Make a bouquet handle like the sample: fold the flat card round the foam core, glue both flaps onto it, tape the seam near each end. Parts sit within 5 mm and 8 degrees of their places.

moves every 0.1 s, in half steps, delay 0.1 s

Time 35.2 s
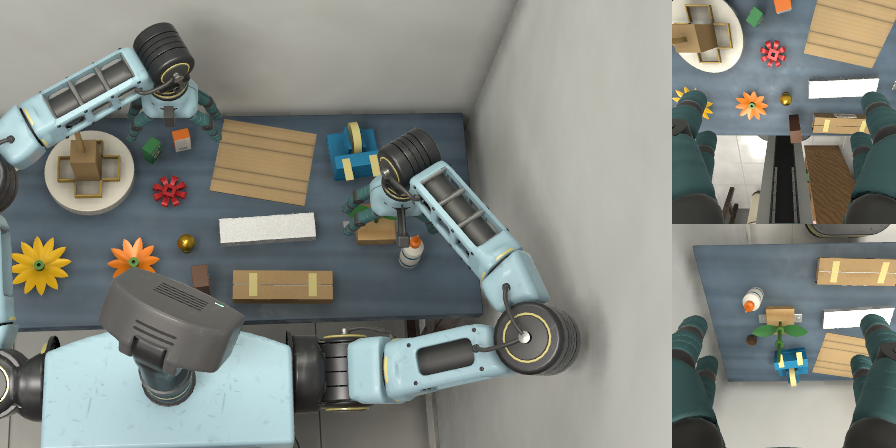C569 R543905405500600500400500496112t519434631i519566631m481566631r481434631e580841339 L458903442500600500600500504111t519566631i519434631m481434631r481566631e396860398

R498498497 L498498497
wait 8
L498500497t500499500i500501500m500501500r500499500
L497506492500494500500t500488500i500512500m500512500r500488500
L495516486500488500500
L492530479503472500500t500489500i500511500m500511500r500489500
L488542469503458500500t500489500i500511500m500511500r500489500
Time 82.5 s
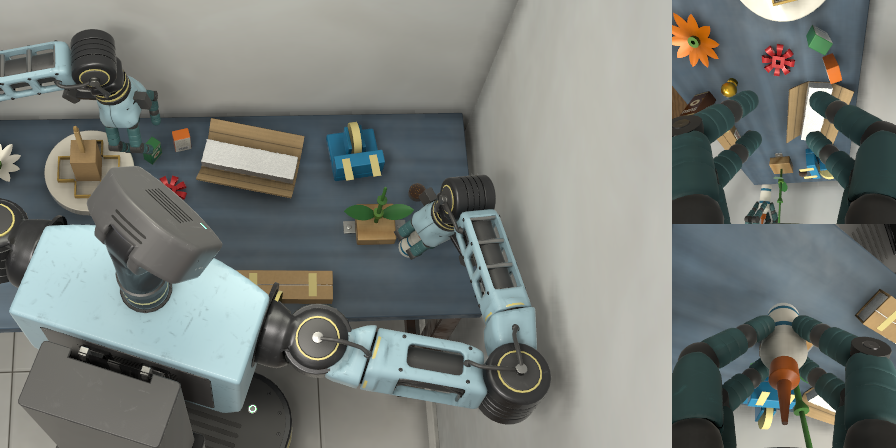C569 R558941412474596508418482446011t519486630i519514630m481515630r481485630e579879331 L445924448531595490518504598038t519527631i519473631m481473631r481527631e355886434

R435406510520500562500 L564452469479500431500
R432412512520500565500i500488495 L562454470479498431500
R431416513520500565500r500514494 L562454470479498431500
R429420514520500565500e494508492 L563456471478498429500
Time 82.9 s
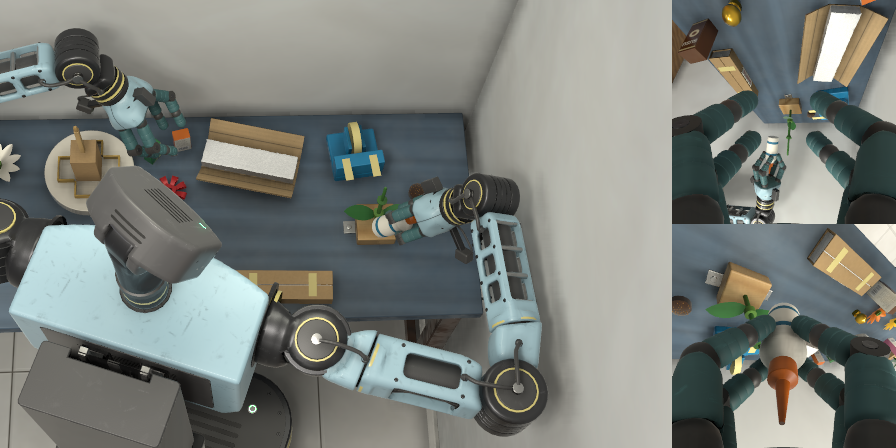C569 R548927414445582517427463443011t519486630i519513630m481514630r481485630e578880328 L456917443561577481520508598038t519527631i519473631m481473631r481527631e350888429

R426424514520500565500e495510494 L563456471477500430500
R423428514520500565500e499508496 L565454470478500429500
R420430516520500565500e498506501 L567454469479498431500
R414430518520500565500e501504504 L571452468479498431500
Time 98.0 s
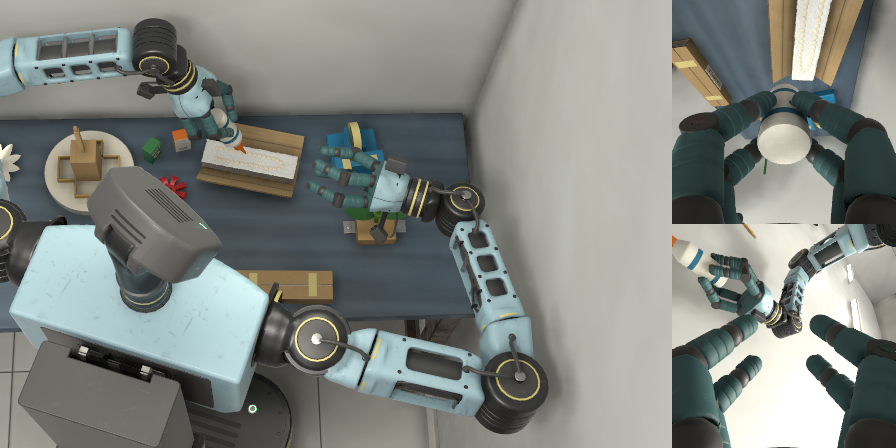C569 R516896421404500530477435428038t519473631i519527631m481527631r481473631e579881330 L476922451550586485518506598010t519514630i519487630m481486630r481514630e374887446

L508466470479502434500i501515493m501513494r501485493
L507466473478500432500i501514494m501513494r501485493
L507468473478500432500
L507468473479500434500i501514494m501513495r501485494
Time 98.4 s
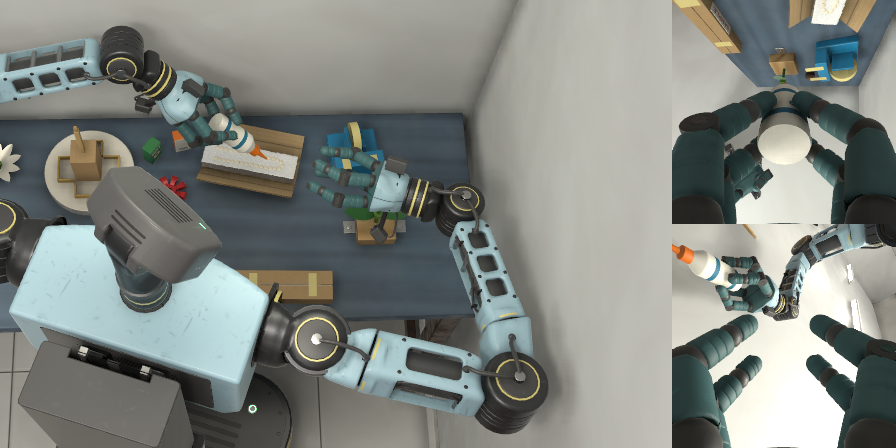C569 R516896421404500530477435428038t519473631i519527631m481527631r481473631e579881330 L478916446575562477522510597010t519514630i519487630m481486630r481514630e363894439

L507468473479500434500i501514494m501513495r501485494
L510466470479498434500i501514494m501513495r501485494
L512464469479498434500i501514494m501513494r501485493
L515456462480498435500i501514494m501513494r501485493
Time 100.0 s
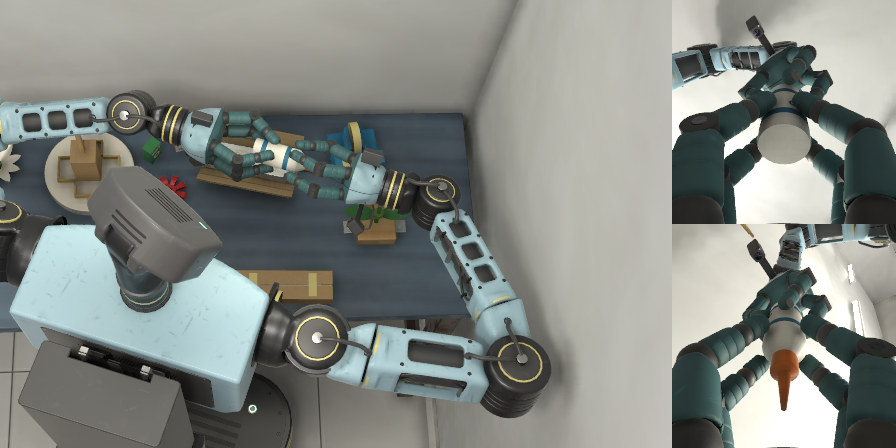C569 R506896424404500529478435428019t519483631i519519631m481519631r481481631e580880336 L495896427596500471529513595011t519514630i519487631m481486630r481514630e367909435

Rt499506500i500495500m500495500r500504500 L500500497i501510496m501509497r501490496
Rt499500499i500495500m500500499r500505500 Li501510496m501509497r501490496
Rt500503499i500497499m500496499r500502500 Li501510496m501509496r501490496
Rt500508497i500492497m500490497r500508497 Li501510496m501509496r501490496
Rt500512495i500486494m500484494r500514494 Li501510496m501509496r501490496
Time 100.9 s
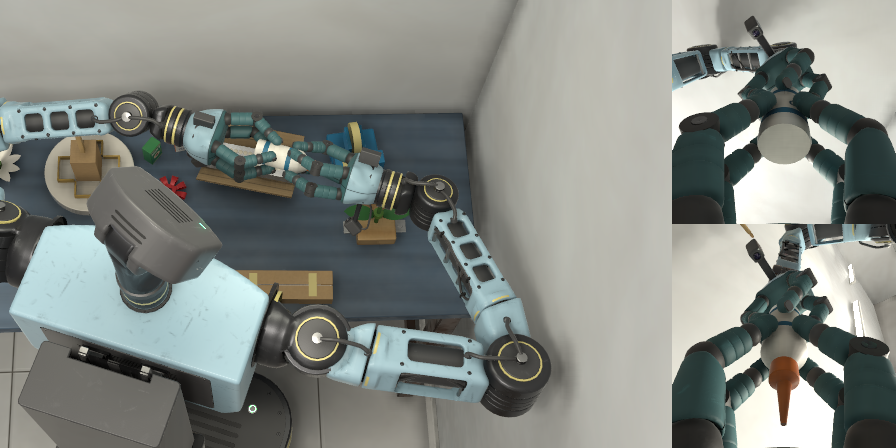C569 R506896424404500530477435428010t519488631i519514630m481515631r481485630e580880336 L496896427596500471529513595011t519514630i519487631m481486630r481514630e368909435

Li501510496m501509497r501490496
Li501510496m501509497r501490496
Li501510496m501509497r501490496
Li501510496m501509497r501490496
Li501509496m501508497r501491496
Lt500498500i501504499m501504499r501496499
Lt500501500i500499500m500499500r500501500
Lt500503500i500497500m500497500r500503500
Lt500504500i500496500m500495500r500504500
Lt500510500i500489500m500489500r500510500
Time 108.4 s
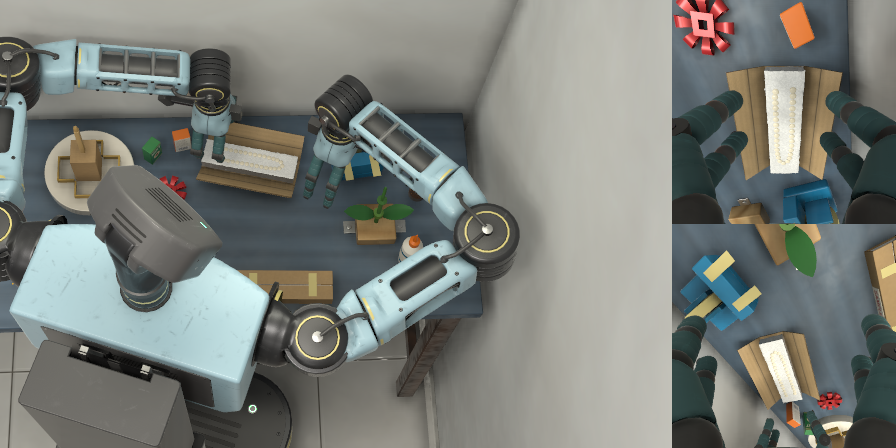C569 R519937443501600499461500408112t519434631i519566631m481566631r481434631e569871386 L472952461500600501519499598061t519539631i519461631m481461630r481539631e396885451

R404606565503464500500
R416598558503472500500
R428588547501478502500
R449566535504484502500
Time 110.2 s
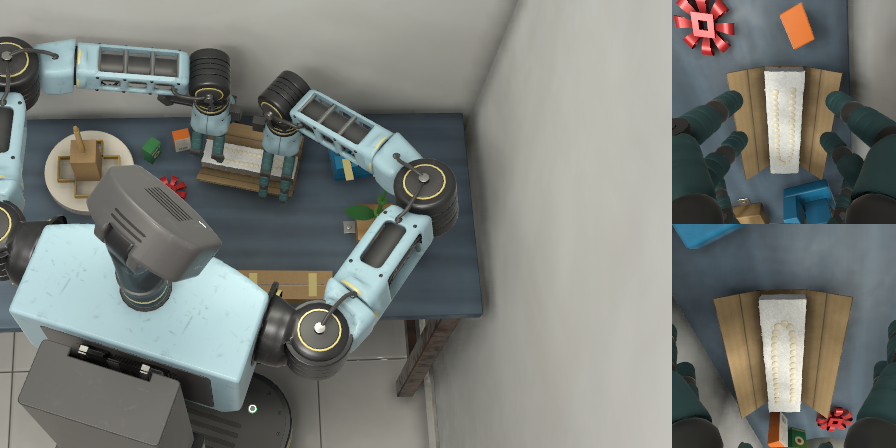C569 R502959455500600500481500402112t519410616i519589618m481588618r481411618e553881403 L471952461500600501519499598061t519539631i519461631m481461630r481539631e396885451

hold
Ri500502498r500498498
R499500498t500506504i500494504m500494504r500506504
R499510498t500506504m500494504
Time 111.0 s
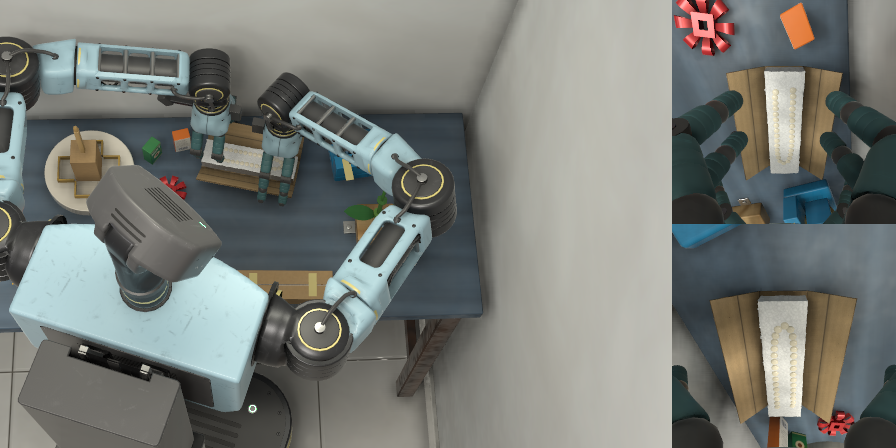C569 R501963455500600500481500402112t519415620i519585619m481588618r481415619e552884403 L471952461500600501519499598061t519539631i519461631m481461630r481539631e396885451

R497556500t500501500i500499501m500496502r500502501
R499544498t500503502i500493504m500494504r500507504
R500530497500500500500t500502501i500498501m500499500r500502501
R500514497t500510507i500491506m500490506r500510507
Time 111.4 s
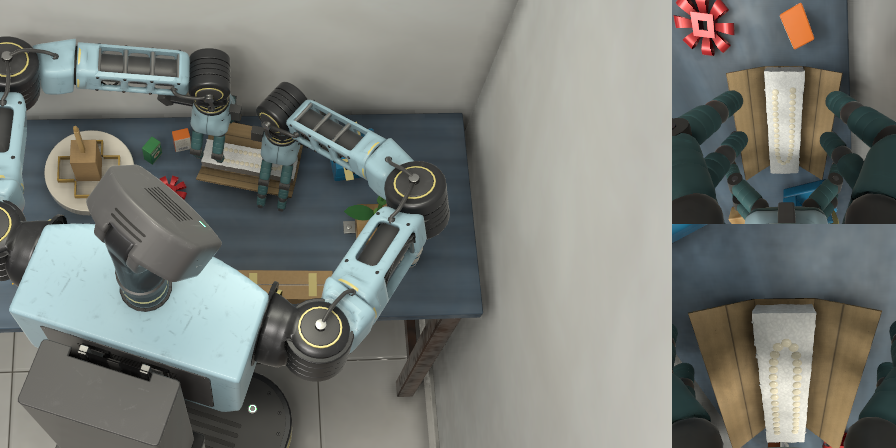C569 R501971456500600500481500402112t519418621i519581622m481583621r481419622e550888404 L471952461500600501519499598061t519539631i519461631m481461630r481539631e396885451

R499500498i500486508r500513508
R499492498t500512507i500486507r500514507
R499490498t500505502i500495502m500496502r500505502
R499494498t500507503i500490504m500491504r500509504
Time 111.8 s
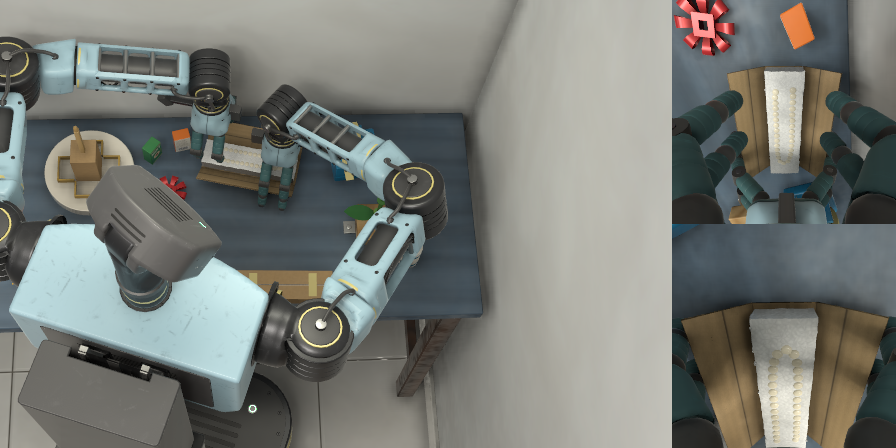C569 R501971456500600500481500402112t519427628i519574627m481575626r481427628e550888404 L471952461500600501519499598061t519539631i519461631m481461630r481539631e396885451

R499496498t500506502m500491504r500508503
Ri500491504r500508503
Rt500505502i500491504m500493503r500508503
R500502497t500505502i500490504m500492503r500509503
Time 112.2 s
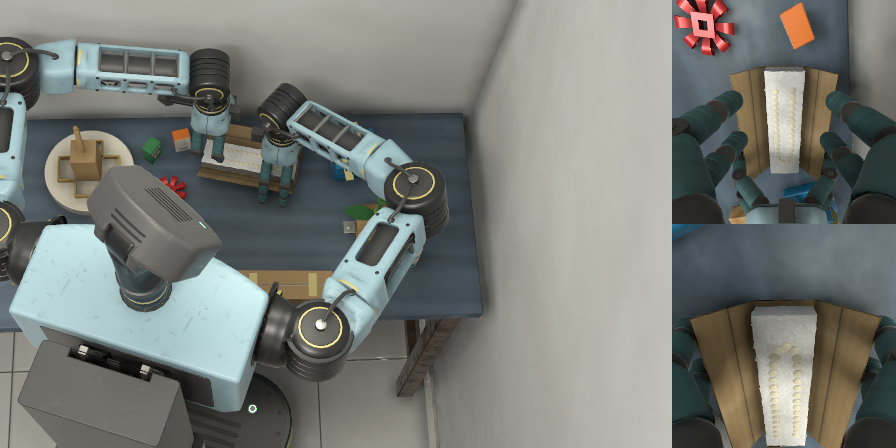C569 R501970456500600500481500402112t519431629i519569629m481570628r481432629e550887404 L471952461500600501519499598061t519539631i519461631m481461630r481539631e396885451

Rt500505502i500490503m500492503r500509503
Rt500505502i500489504m500492503r500510504
R499508498t500506502i500489504m500491503r500511504
R499512498t500506502i500489504m500491503r500511504
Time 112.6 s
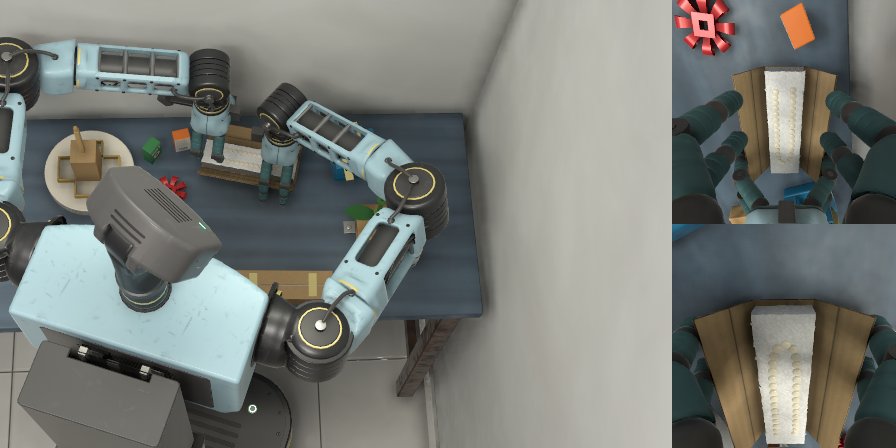C569 R501970456500600500481500402112t519435630i519565630m481566630r481435631e550887404 L471952461500600501519499598061t519539631i519461631m481461630r481539631e396885451

R499514498t500506502i500488503m500490503r500512503
Rt500516503i500477504m500479505r500523503
R500506497t500516502i500478503m500480504r500522502
Rt500515501i500480502m500481503r500520501
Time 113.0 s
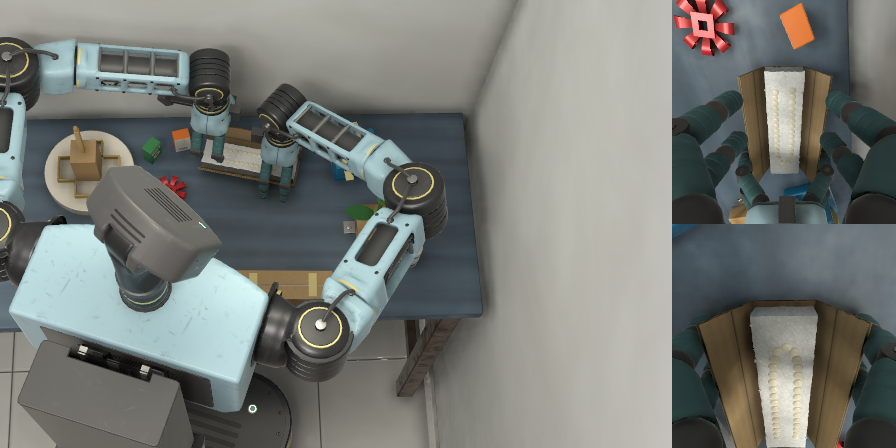C569 R501971456500600500481500402088t519447633i519551634m481553634r481449634e550888404 L471952461500600501519499598061t519539631i519461631m481461630r481539631e396885451

Rt500511499i500482499m500482500r500518499
Rt500511499i500483498m500483498r500518498
Rt500511498i500483496m500482496r500518496
Rt500519495i500476491m500476491r500526491
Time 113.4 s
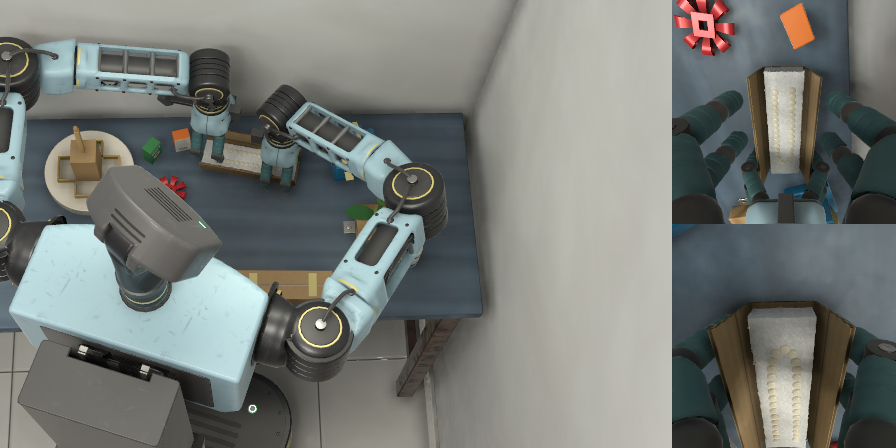C569 R501972456500600500481500402055t519462633i519534634m481534634r481464634e550888404 L471952461500600501519499598061t519539631i519461631m481461630r481539631e396885451

Rt500525493i500470488m500470488r500533488
R500498497i500471489r500533489
Rt500520495i500471490m500471490r500530490
R502500499t500519495i500470490r500529490
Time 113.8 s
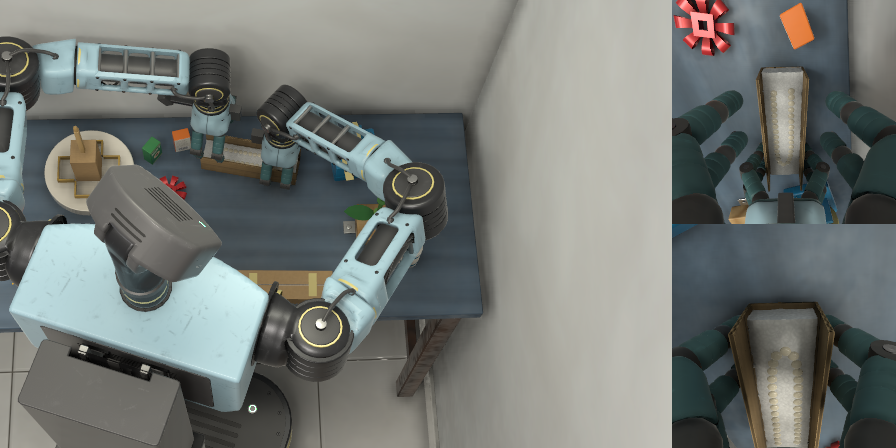C569 R501972456500600500481500402047t519468631i519531631m481532632r481469631e550888404 L471952461500600501519499598061t519539631i519461631m481461630r481539631e396885451

R502500499
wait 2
L506506491498498501500
L514516485498496501500
L519530479
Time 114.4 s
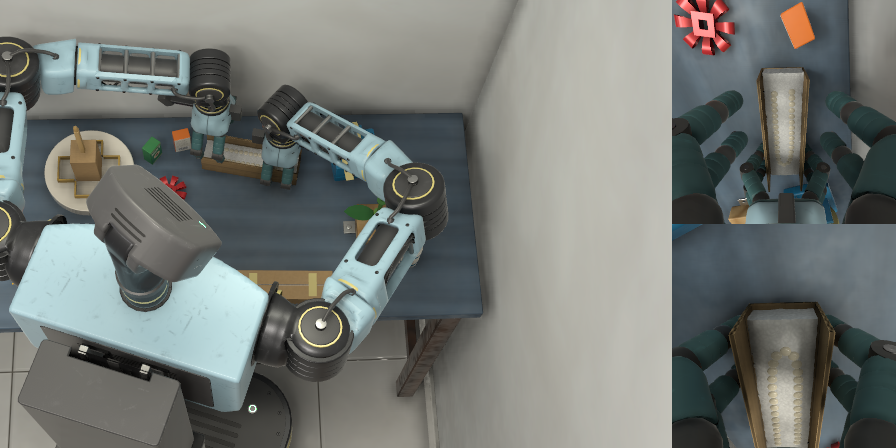C569 R501972456500600500481500402047t519468631i519531631m481532632r481469631e550888404 L472952460500600500519500598061t519539631i519461631m481461630r481539631e397885451

L521538478500496500500
L514538482
L509534489500498500500
L503528493
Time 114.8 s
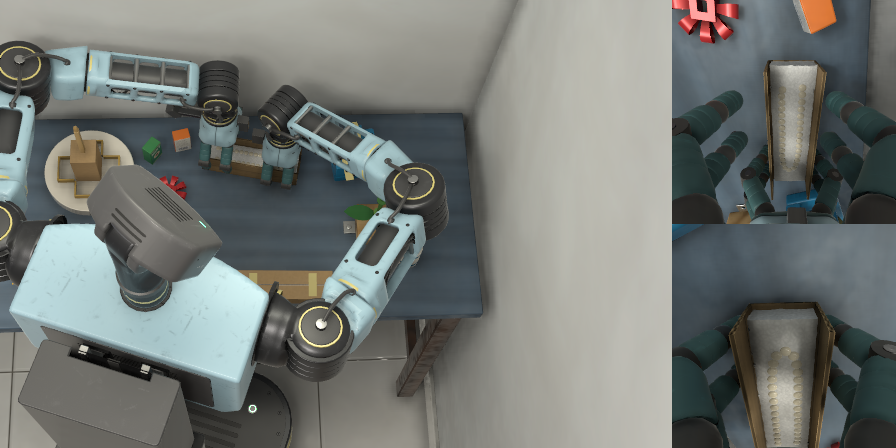C569 R501972456500600500481500402047t519468631i519531631m481532632r481469631e550888404 L475958458500600500517500599061t519539631i519461631m481461630r481539631e400888450

L501524494
L499518488
L496512481
L496510474
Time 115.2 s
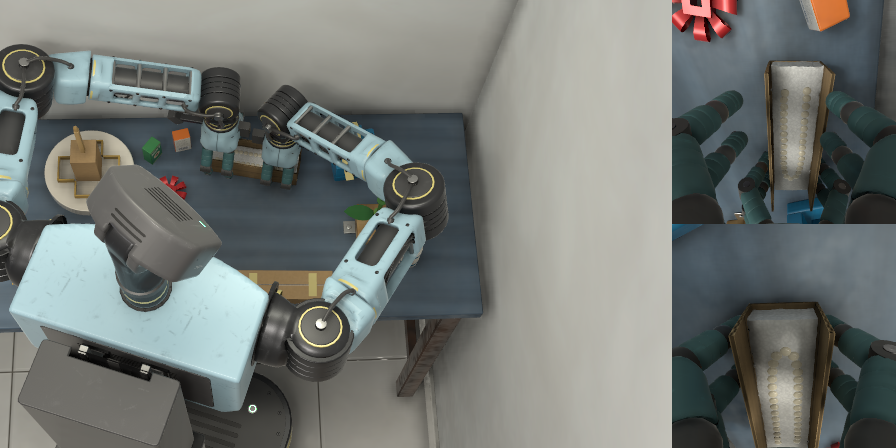C569 R501972456500600500481500402047t519468631i519531631m481532632r481469631e550888404 L475961457500600500516500599062t519539631i519461631m481461630r481540630e400889450

L493512470m500500501r500499501
L494518472t499499501
Ri500471490 L494522475t499498501r500496501
L495528479t499497501r500494501
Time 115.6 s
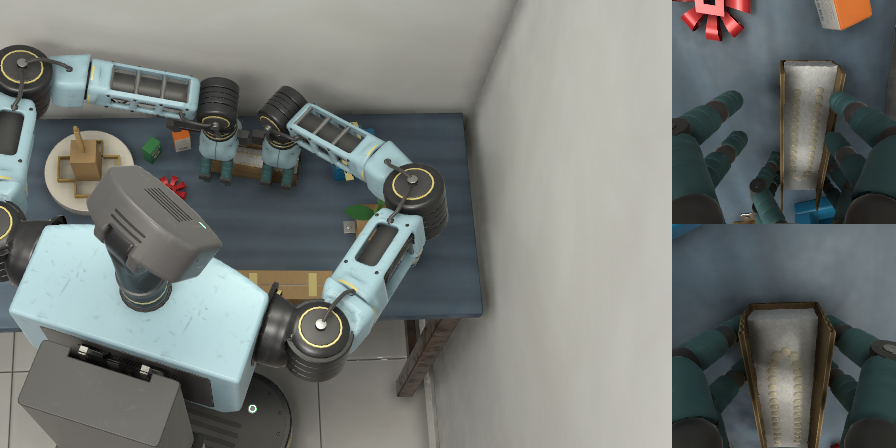C569 R501972455501600500481500402047t519469631i519531631m481532632r481469631e550888404 L474961453500600502516498599064t519542631i519461631m481461631r481543631e400889450

L495534484t500495501i500505500m500505500
Ri500470489 L496538491t500492500i500510499m500510499r500490500
L498538497t500495500m500509499r500493500
L497528500t500496499r500492499
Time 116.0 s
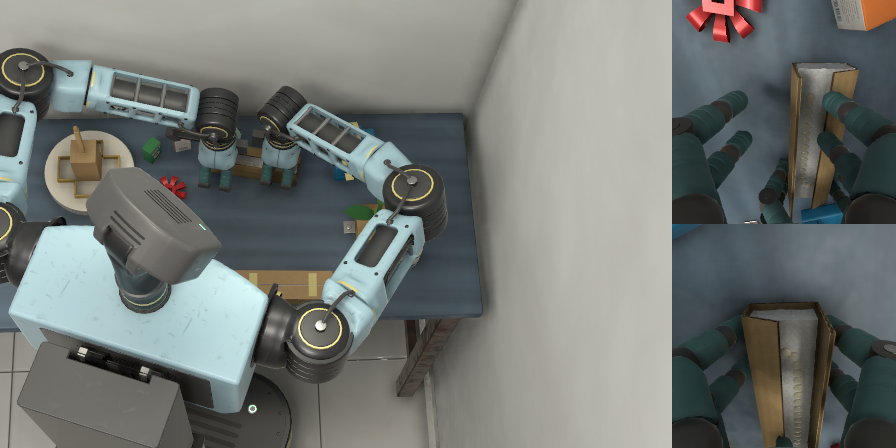C569 R501972456500600500481500402047t519469631i519531631m481532632r481469631e550888404 L474966452500600502517498599050t519535631i519469630m481468631r481534631e400891450

Lt500498500i500502500m500502500r500495500
Lt500501500i500498500m500498500r500499500
Lt500502501i500496501m500496501r500501501
Lt500503501i500495501m500495501r500502501
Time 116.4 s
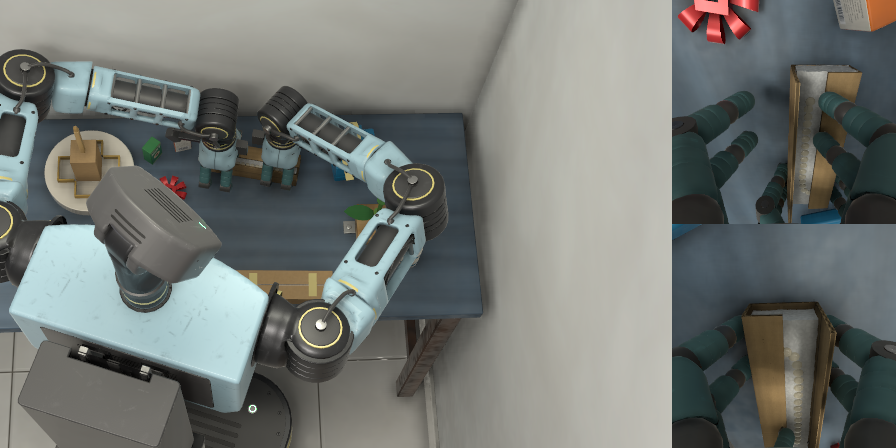C569 R501972456500600500481501402047t519469631i519532631m481532632r481469631e550888404 L474966452500600502516498599048t519534630i519469630m481469631r481533630e400892450

Li500495501r500502501
Lt500503501m500496500r500503501
Lt500503500i500497500
hold
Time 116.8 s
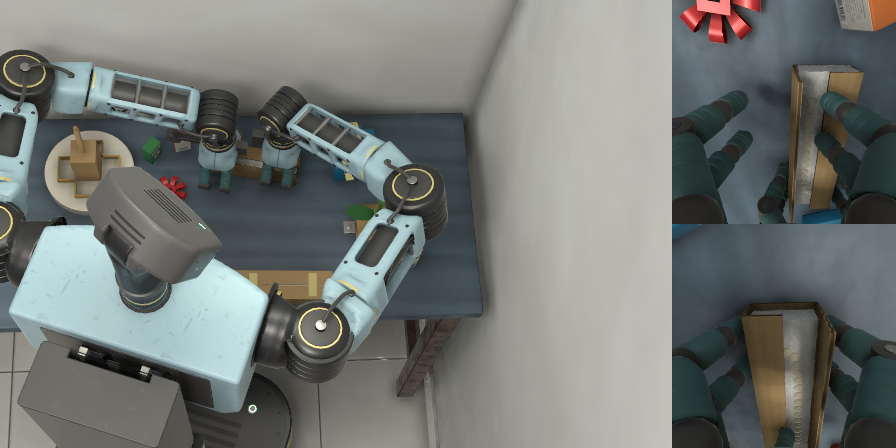C569 R501972456500600500481501402047t519469631i519532631m481532632r481469631e550888404 L474966451500600502517498599055t519535631i519464631m481464631r481535630e400892450

Li500498500
Lm500499500r500503501
hold
hold
Lt500503501m500499500
Li500499500
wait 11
L497500500
L498488501
L498472501
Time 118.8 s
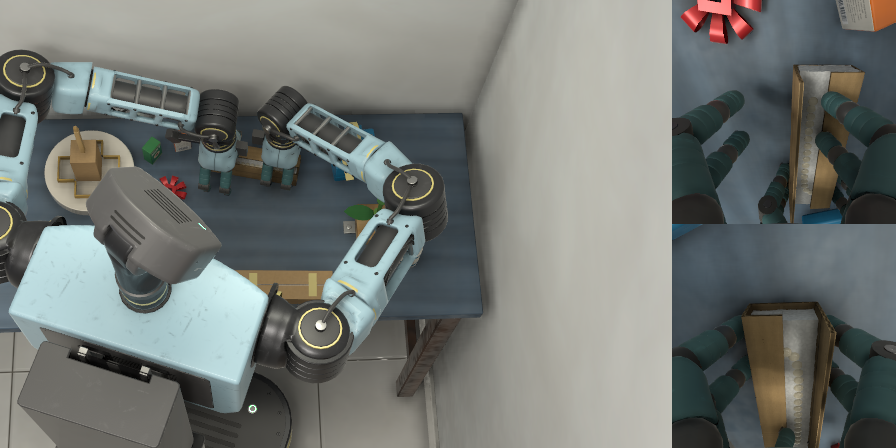C569 R501972456500600500481500402047t519469631i519532631m481532632r481469631e550888404 L474966451500600501517499599057t519536631i519462631m481463631r481535631e400892450

Ri500471490 L498458504t500494500i500510500m500509500r500496500
L499460506t500489499i500516499m500515499r500489499
L501470512t500486498i500520497m500520497r500483498
Ri500470490 L502484516t500495500i500505500m500505500r500495500
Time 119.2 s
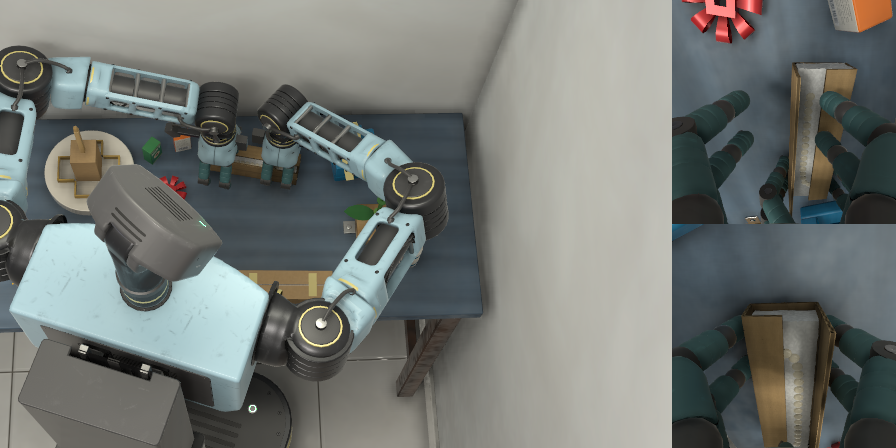C569 R501972456500600500481500402047t519469631i519532631m481532632r481469631e550888404 L474961452500600500517500599041t519530631i519473631m481472631r481530631e399889450

L503494518t500496501i500501501m500501501r500496501
L504496519t500498500i500503500m500503500r500496500
L504496519t500498500i500499500m500500501r500498500
L502496520i500499500
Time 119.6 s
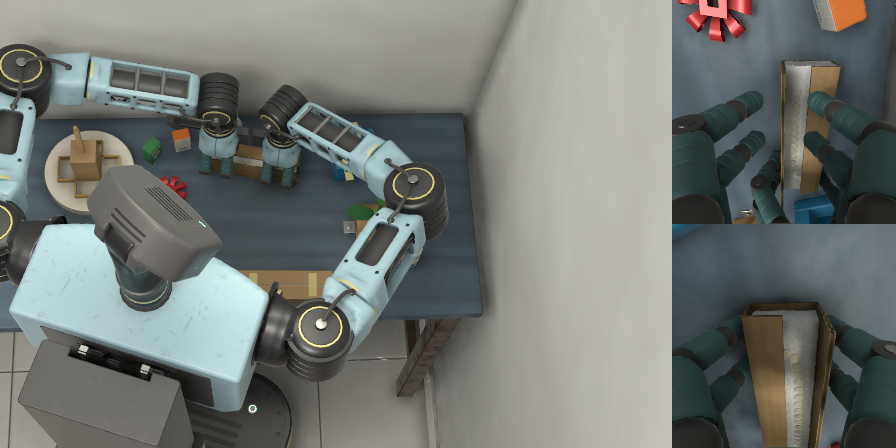C569 R501972456500600500481500402047t519469631i519532631m481532632r481469631e550888404 L475960455500600500517500599029t519524631i519478631m481478631r481523631e400889450

L503496518m500498500
L501498514m500499500
L503498510
hold
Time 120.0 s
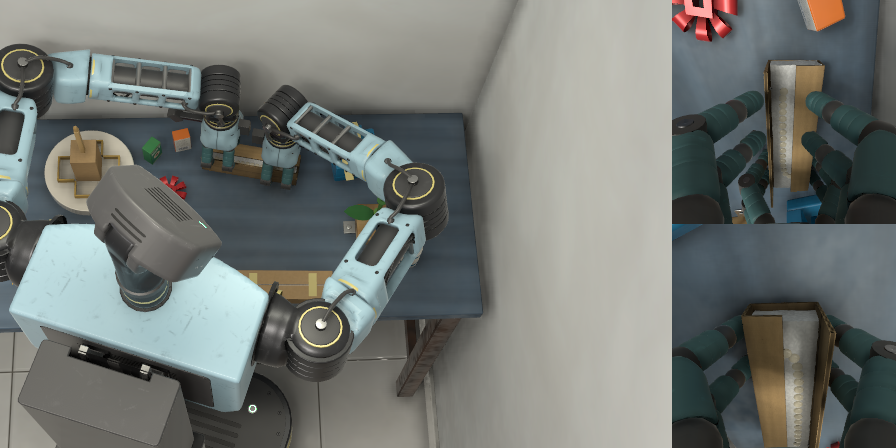C569 R501972456500600500481500402047t519469631i519532631m481532632r481469631e550888404 L475959458500600500517500599031t519524631i519477631m481477631r481523631e401889450

hold
hold
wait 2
L499506498
L500514500
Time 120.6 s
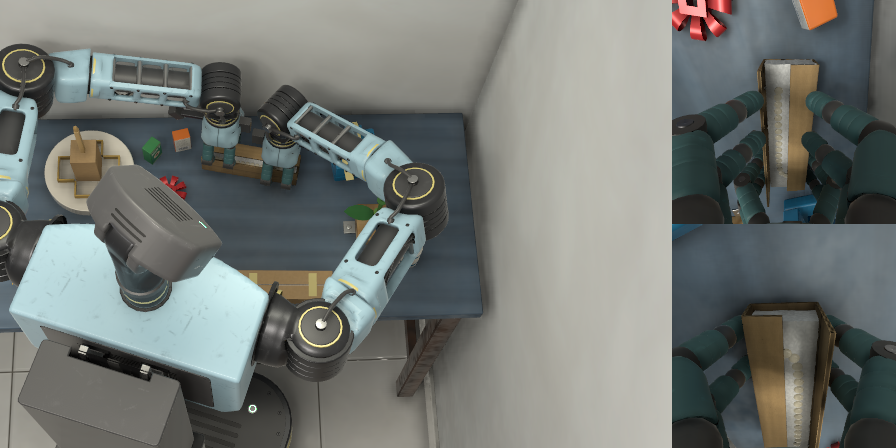C569 R501972456500600500481500402047t519469631i519532631m481532632r481469631e550888404 L475959459500600500517500599031t519524631i519477631m481477631r481523631e401889450

L500516507
L502512516
L504510522
L503514525
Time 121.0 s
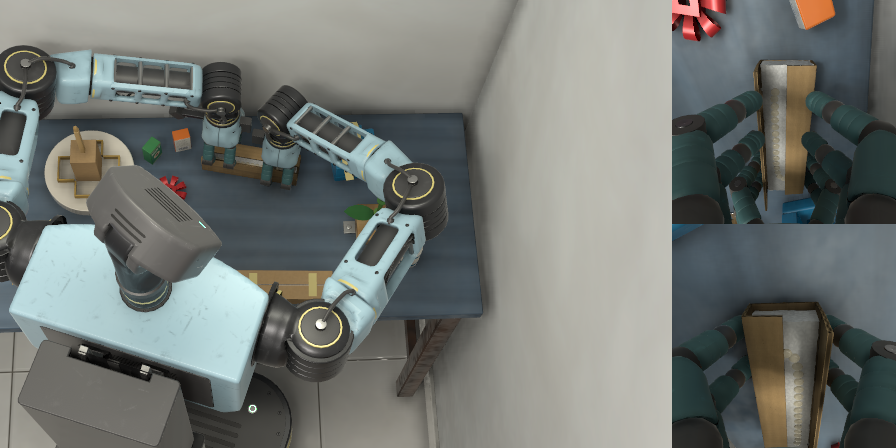C569 R501972456501600500481500402047t519469630i519532631m481532632r481469631e550888404 L476961460500600499517501599032t519524631i519475631m481475631r481523631e402890450

L503520525
L502524523
L501528519i500503500m500503500
R499496498 L501530512i500502501m500503500
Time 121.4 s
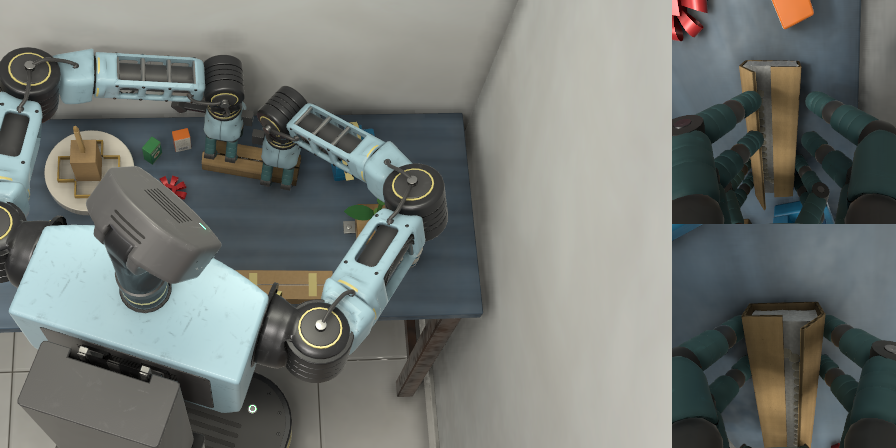C569 R501972456500600500481500402047t519469630i519532631m481532632r481469631e550888404 L476963464500600499517501599031t519524631i519476630m481476631r481523631e403891450

L499530506
L498528501
hold
hold
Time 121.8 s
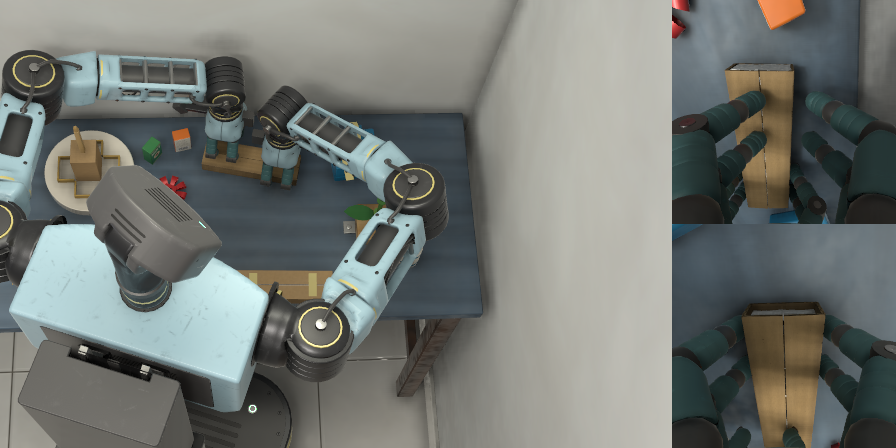C569 R501972456501600500481501402047t519469630i519532631m481532632r481469631e550888404 L476966464500600499517501599029t519524631i519479631m481478630r481523631e404892450

Li500498501m500500501
R499496498498498501500
Li500497501m500499501
R499496498
Li500496501
Lm500499501
Li500496502m500498502
hold
Li500495502
hold
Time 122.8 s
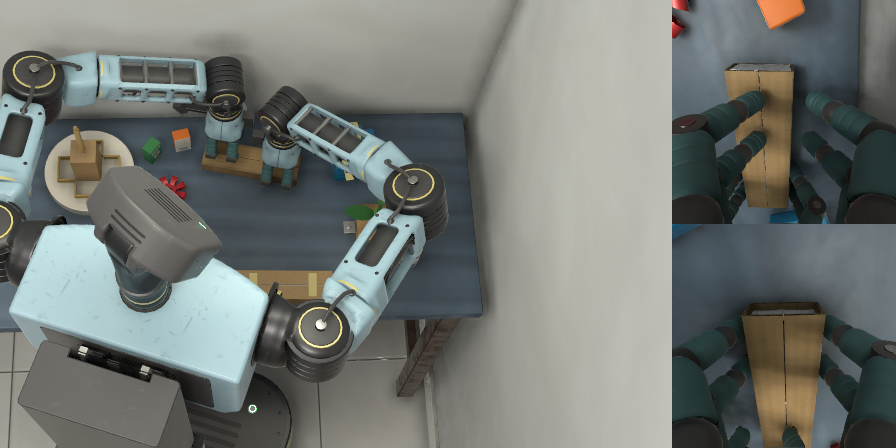C569 R501972456500600500481500402047t519469630i519532631m481532632r481469631e550888404 L477966465500600499517501599030t519524631i519477631m481477631r481523631e404892450

hold
Li500494501
Lm500498501
hold
Lm500497501
hold
Li500494502m500497502
hold
Li500493502
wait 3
L498514497
hold
Li500492501
L498512497
L498506497
L498496497
L498478497
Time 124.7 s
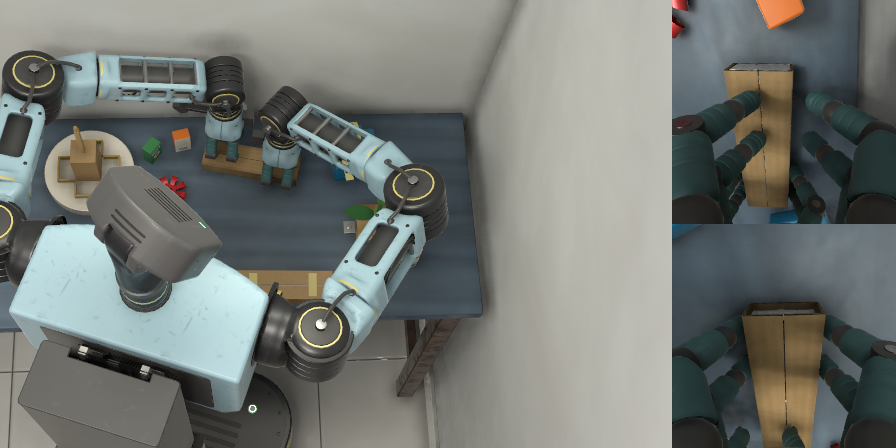C569 R501972456500600500481500402047t519469630i519532631m481532632r481469631e550888404 L477966465500600499517501599035t519524631i519473632m481477631r481523631e404892450

Ri500471491 L495456496i500497501m500496501
L486436488i500504499
L478426476i500506499m500501499
Ri500470491m500470491 L474434474
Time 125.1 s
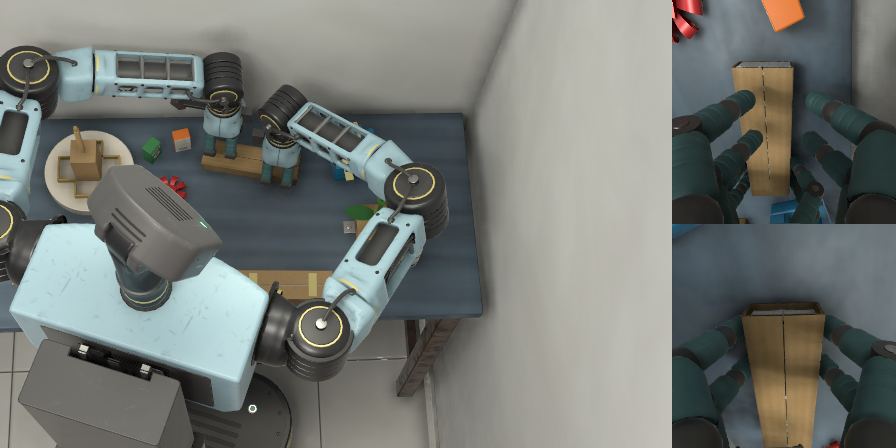C569 R501972456500600500482500402047t519469630i519532631m481532632r481469631e550888404 L475958463500600500517500599034t519524631i519473632m481474632r481523631e401889450

L475448476m500502499
L484468485500500500500i500502500
hold
L496494495
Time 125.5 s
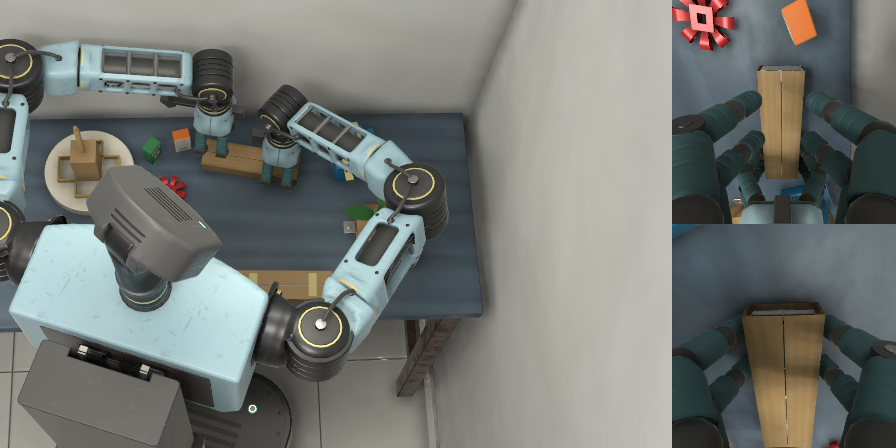C569 R501972456500600500482500402047t519469630i519532631m481532632r481469631e550888404 L472952461500600500517500599031t519524631i519476631m481476631r481523631e397886451

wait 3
Rt500510498i500484497m500485497r500515496
Rt500499500i500499500m500499500r500499500
Rt500498500i500502500m500502500r500498500
Rt500496500i500504500m500504500r500496500
Rt500490500i500510500m500510500r500489500
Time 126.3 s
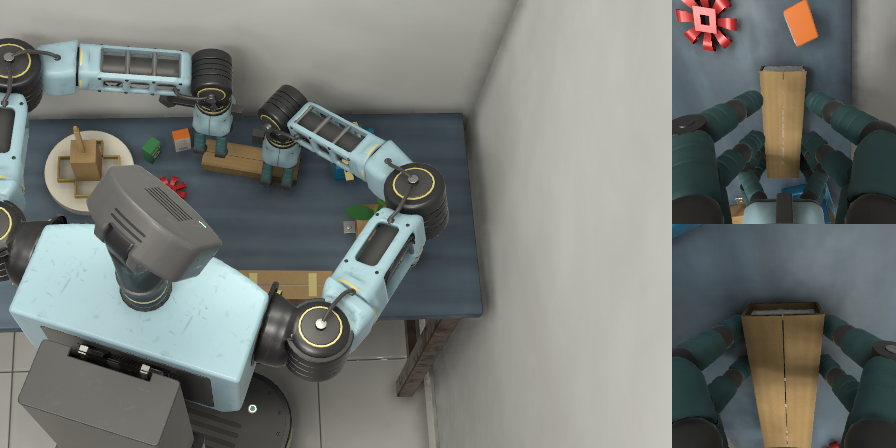C569 R501972456500600500482500402052t519466631i519534631m481535632r481467631e550888404 L472952461500600500517500599031t519524631i519476631m481476631r481523631e397886451

Rt500488501i500512500m500511500r500488500
Rt500493501i500508500m500507500r500491500
Rt500498500m500503499r500496500
Rr500499500
